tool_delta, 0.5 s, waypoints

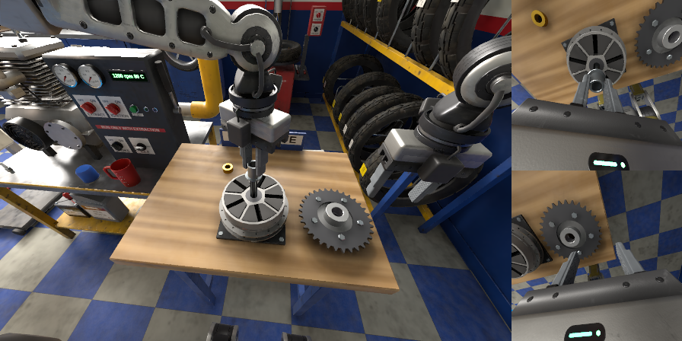R 262 276 216, 0 100 0, 99 0 -17, 66. L -4 255 267, 0 100 0, 77 0 -64, 24. Base. Head 6 45. Camera 427, 0 71 70, 100 0 0

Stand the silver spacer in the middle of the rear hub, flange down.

R500500500 L500500535500500500486 E499500
